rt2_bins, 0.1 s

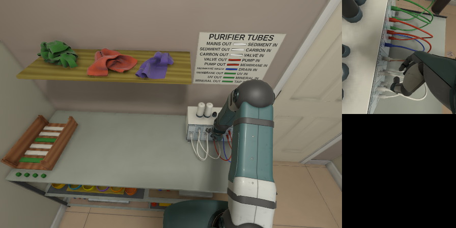R 593 -51 970, 52 47 -71, -29 -68 -67, 11, tips 18 29 107, 17 66 107, 7 43 74. Base. Head 2 48. Camera 18 175 1794, 67 2 -74, 4 -100 0

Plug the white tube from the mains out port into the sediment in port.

0 114 130 141 128 129 127 178 127 123 129 127 133 129 128 128 128 128 128 128 128 128
